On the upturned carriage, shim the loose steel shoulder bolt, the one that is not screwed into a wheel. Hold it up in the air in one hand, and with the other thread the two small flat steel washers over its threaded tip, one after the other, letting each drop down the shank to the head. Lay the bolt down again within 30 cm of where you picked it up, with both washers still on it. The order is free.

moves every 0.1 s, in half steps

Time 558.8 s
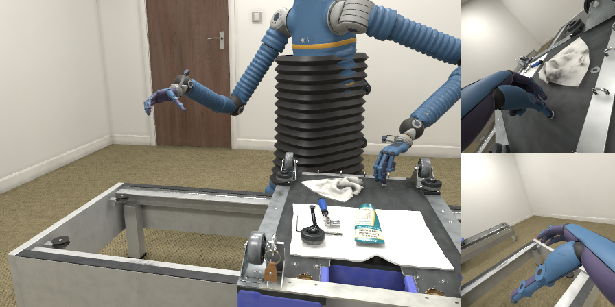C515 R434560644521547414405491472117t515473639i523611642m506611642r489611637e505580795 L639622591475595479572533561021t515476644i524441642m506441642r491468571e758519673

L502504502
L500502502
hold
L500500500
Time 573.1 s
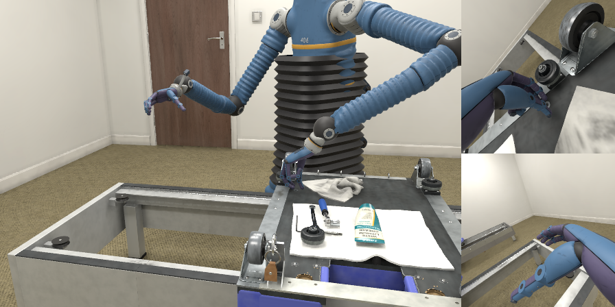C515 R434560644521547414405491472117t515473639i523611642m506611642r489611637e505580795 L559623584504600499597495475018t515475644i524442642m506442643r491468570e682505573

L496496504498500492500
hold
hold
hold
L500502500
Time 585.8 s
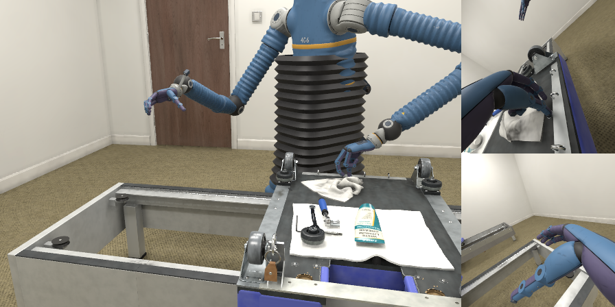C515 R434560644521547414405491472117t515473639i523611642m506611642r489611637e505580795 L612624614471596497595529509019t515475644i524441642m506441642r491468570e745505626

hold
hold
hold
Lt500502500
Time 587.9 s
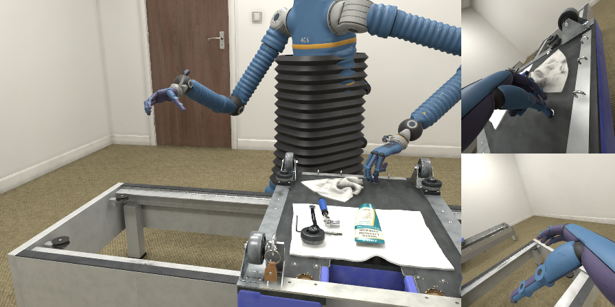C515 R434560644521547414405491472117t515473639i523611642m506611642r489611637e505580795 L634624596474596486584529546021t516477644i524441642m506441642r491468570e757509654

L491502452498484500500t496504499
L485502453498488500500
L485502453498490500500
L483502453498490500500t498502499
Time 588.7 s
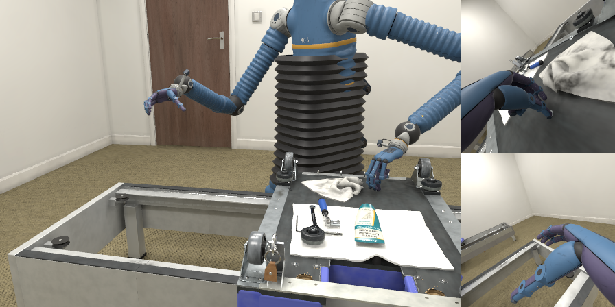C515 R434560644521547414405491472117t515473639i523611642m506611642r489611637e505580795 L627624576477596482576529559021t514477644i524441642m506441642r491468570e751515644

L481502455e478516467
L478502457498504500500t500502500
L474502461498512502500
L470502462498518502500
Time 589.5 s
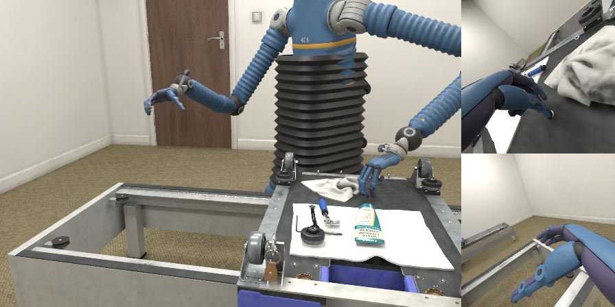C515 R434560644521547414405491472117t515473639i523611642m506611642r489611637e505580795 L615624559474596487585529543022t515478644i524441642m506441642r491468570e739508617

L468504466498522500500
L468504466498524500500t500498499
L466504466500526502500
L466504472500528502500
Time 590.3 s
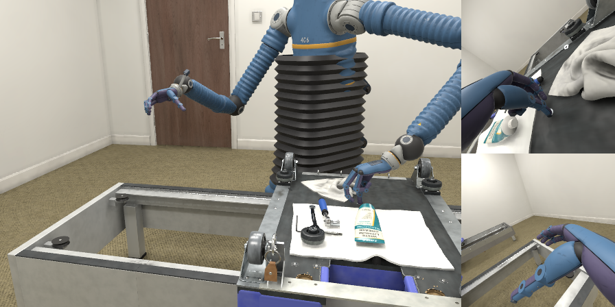C515 R434560644521547414405491472117t515473639i523611642m506611642r489611637e505580795 L601624549471596499595529506019t515475644i524441642m506441642r491468570e717498591

L473502487498534500500e454510469
L473502491498534502500t498502500e459528478
L476502497500532502500e465528484
L478502501500532500500e467534488
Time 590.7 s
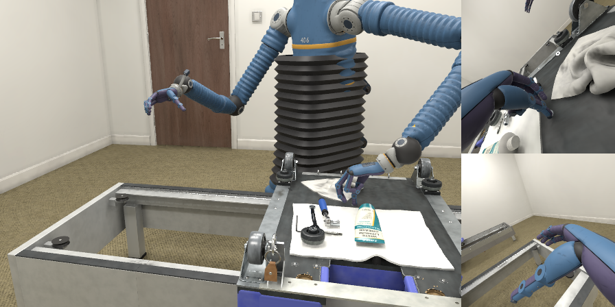C515 R434559644521547414405491472117t515473639i523611642m506611642r489611637e505580795 L595624547471596505594529483021t514477644i524441642m506441642r491468570e708498585

L478504505500532500500t499500500e472540494
L478504507500532502500
L478504509500534502500t500499500
L479504511500534502500t500498500
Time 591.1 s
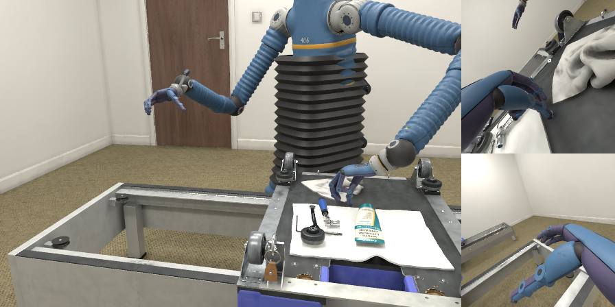C515 R434560644521547414405491472117t515473639i523611642m506611642r489611637e505580795 L591624548474596511587528460022t514478644i524441642m506441642r491468570e702504583

L477504511502532502500t501498500
L477502513502532500500t501498500
L475502517500532500500t501498500
L469502526500526502500
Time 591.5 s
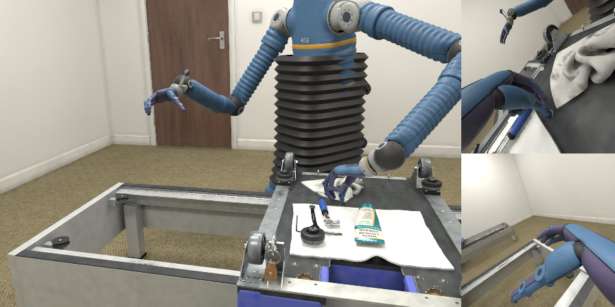C515 R434560644521547414405491472117t515473639i523611642m506611642r489611637e505580795 L586624551477596517575528441020t514476644i524441642m506441642r491468570e696512582

L466502534502520502500
L466502538502514500500
L466502540
L466502540500500500500t501500500
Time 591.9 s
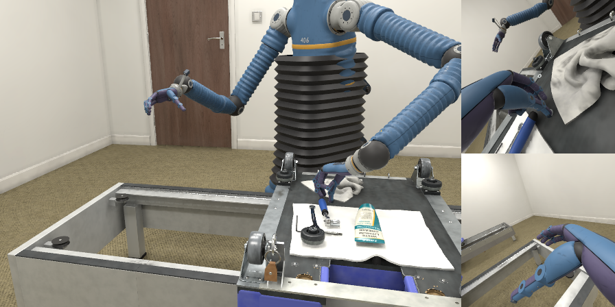C515 R434560644521547414405491472117t515473639i523611642m506611642r489611637e505580795 L579624558479596520569529434019t514475644i524441642m506441642r491468570e692516582

L468502538500492502500
L466502536502482502500t501501500
L466502536502476502500
L466502536500472502500
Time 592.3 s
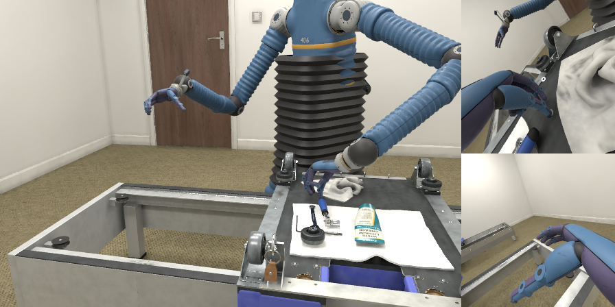C515 R434560644521547414405491472117t515473639i523611642m506611642r489611637e505580795 L571624564477596518576529442019t515475644i524441642m506441642r491468570e693516582

L464502534500468502500
L464502532500466502500t501501500
L462502530500468502500
L461502526502472502500
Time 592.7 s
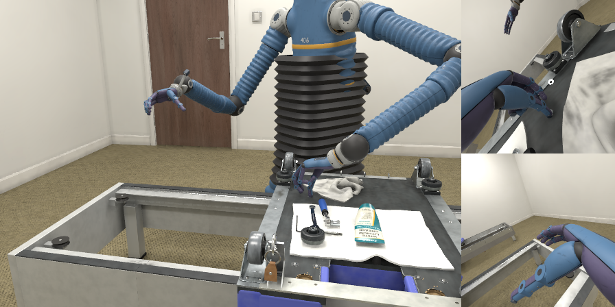C515 R434560644521547414405491472117t515473639i523611642m506611642r489611637e505580795 L563624570474596511587529461020t515476644i524441642m506441642r491468570e694515582

L461502522502474502500
L465502518500480502500
L471502514500488502500
L478502509500494502500
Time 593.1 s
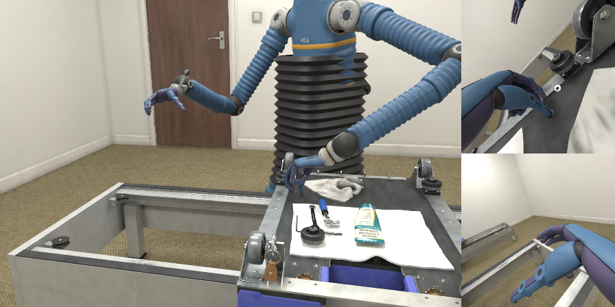C515 R434560644521547414405491472117t515473639i523611642m506611642r489611637e505580795 L556624573472596508592529474020t515476644i524441642m506441642r491468570e692515581

L482502507500496502500
L490502507
hold
hold
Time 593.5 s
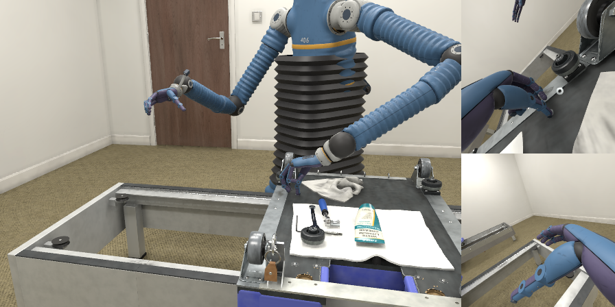C515 R434560644521547414405491472117t515473639i523611642m506611642r489611637e505580795 L554624574472596507592529475020t515476644i524441642m506441642r491468570e691516581

L500494504
L500488504500500498500e498502500
L500490502497500490500e487486489
L504494502495500480500t499500500e475474479
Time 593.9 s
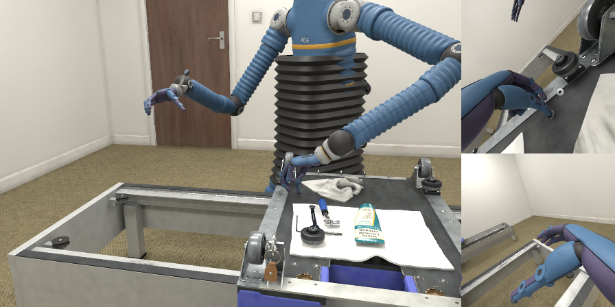C515 R434560644521547414405491472117t515473639i523611642m506611642r489611637e505580795 L554623574475597507593526475020t516476644i524441642m506441642r491468570e690514580

L506494502492500472500e471476480
L508496500490500470500
L508498500490500470500
L506498500492498472500
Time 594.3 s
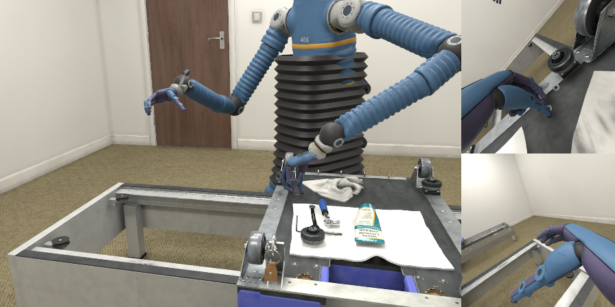C515 R434560644521547414405491472117t515473639i523611642m506611642r489611637e505580795 L557624573495600501596505474020t515476644i524441642m506441642r491468570e685508576

L504498500495498478500
L504498500495500484500
L504502500497500490500
L502506502
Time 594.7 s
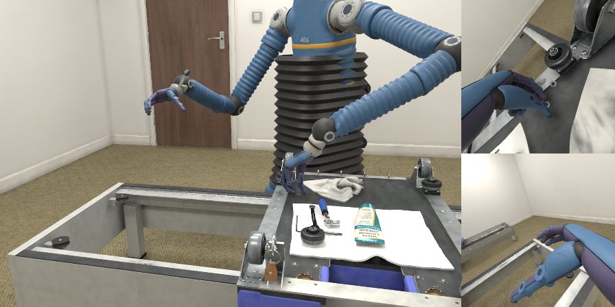C515 R434560644521547414405491472117t515473639i523611642m506611642r489611637e505580796 L558624573508600498596492475020t515476644i524441642m506441642r491468570e682510575

L500506502
L500504502
L502504502
L502506500i500499501
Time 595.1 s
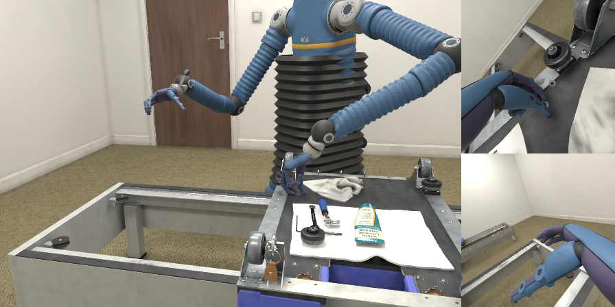C515 R434560644521547414405491472117t515473639i523611642m506611642r489611637e505580796 L558626573508600498597492475019t515476644i524442641m506442641r491468570e681511575

Li500499502
Li500498502m501499501
Lm501498501
Li500497502m500499501
Lt500498500i500499502m500501501
L504506500498500498500t500495500i500503501m500504501
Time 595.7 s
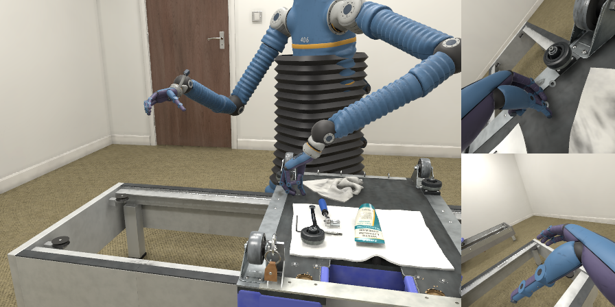C515 R434560644521547414405491472117t515473639i523611642m506611642r489611637e505580795 L558625573508600498596492475019t515476644i524443641m506442642r491468570e681511575

L504506500
Lt500495500i500504501m500505500
Lt500496500i500504501m500505500
Lt500496500i500504501m500505500
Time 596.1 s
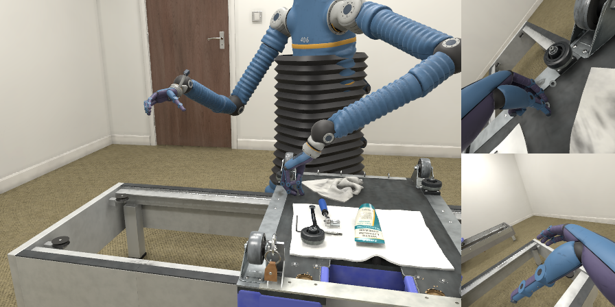C515 R434560644521547414405491472117t515473639i523611642m506611642r489611637e505580795 L557625573508600498597492475008t515471644i524448642m507448642r491468570e681511575

Lt500496500i500504501m500505500
Lt500501500i500504501m500501500
Lt500499500i499500500m500501499
Lt500498500i500500499m500501499r500500498
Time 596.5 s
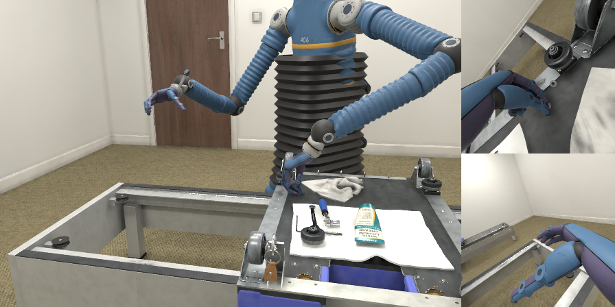C515 R434560644521547414405491472117t515473639i523611642m506611642r489611637e505580795 L557625573508600498597492475005t514471644i524451642m507451642r491468570e681511575

Lt501496500m500502499r500500497
Lt501497500
Lr500499498
Lr500499498
hold
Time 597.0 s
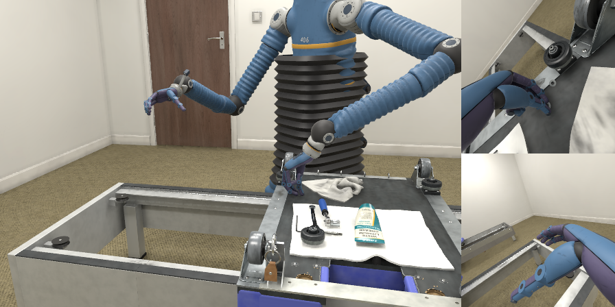C515 R434560644521547414405491472117t515473639i523611642m506611642r489611637e505580795 L558626573508600498596492475005t515471644i524450641m507451642r491467566e681511575

hold
L506504502500500502500
L506504502502500506500
L506502502502500508500
L508502502502500508500
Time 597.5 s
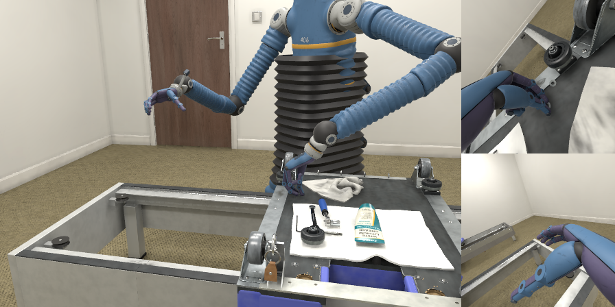C515 R434560644521547414405491472117t515473639i523611642m506611642r489611637e505580795 L558626573504600499597495475005t515471644i524450641m507451642r491467566e682510575

L508500504503500510500
L508500502503502512500
L506500502503502514500
L506498502505500516500i499502500
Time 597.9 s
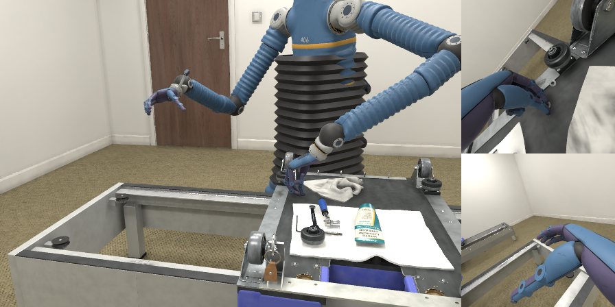C515 R434560644521547414405491472117t515473639i523611642m506611642r489611637e505580795 L559625572496600501597504474004t515470644i524449642m507452641r491467566e685508576

L506498502505500516500
L508498502503500516500
L508498502503500516500
L506498500505498516500t501498500i500503499
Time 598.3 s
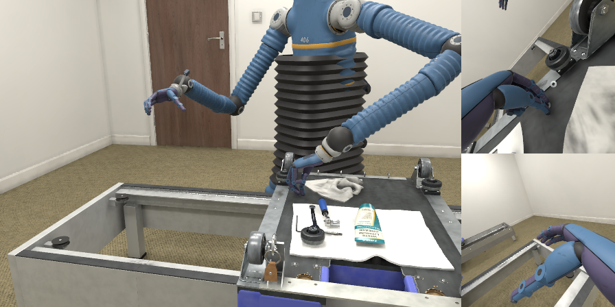C515 R434560644521547414405491472117t515473639i523611642m506611642r489611637e505580796 L559625573485599504595516474003t514469644i524450643m507453641r491467566e689508577

L506498500505498516500i500502499
L506498500503500514500
L506498500503500514500
L506498500503500514500
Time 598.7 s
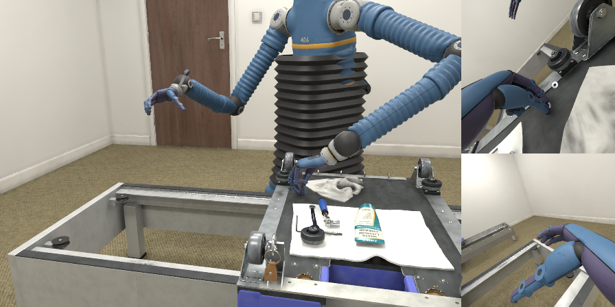C515 R434560644521547414405491472117t515473639i523611642m506611642r489611637e505580796 L560625572475596507593526475002t515469644i524450642m507453641r491467566e694513581

L506500502503500512500
L506500502503500512500
L504500500503500510500
L504500500502500508500
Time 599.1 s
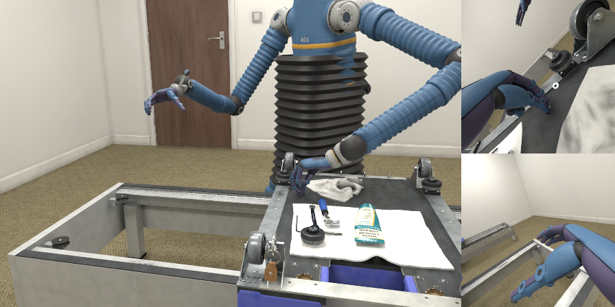C515 R434560644521547414405491472117t515473639i523611642m506611642r489611637e505580796 L560624572467594509591534476001t515468644i524450642m507453641r491467566e698519586

hold
hold
L500498502
L498498502
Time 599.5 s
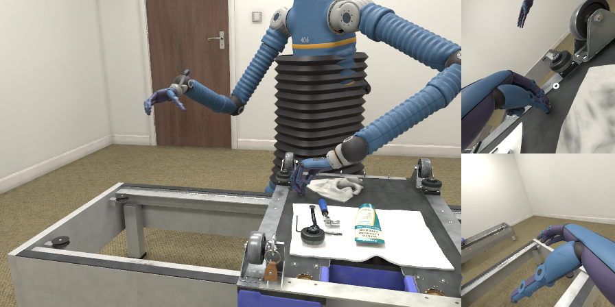C515 R434560644521547414405491472117t515473639i523611642m506611642r489611637e505580795 L560624572465593509590536476001t515468644i524451642m507453641r491467566e699520587

L494498504
L492498504t500498500i499502500m500501500
L490498505
L490498505
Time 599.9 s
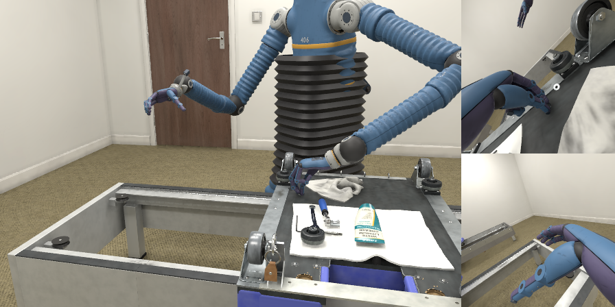C515 R434560644521547414405491472117t515473639i523611642m506611642r489611637e505580795 L559624573465593509590536476000t515468644i523451642m507453641r491467566e698520587

L488498505
L488498505
L488498505
L488498505
